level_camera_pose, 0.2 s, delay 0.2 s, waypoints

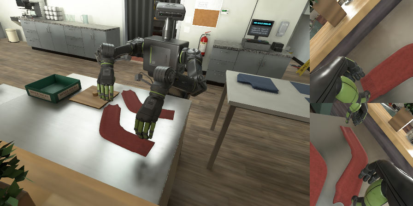R -190 410 711, 0 100 1, 12 1 -99, 44, tips 15 18 124, 21 76 125, 4 77 125, -12 77 122, -28 79 109. L -10 418 473, 1 100 0, 48 0 88, 34, tips 15 -22 124, 21 -71 125, 4 -71 125, -12 -72 122, -28 -74 109. Base. Camera 491, 4 52 85, 100 -7 0
R452603428500600501512501401044t500500500i500500500m500500500r500500500l500500500 L497605368501600500548500588034t500500500i500500500m500500500r500500500l500500500 B500500500

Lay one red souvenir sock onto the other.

R453609428500600501512501401044l500499500 L497609368501600500548500588034
